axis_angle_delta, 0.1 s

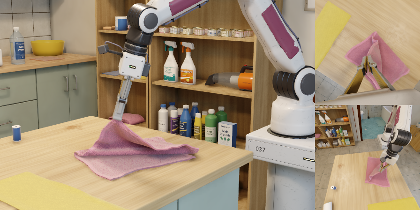R 577 -277 1007, 15 -22 -96, -70 -71 5, 2. Camera 1535 660 1331, -75 -62 -22, -64 77 0

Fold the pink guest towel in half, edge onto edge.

position: 4.7 3.9 -1.7; rotation: -0.92 -0.36 -0.13 3.8; gripper: 0.0
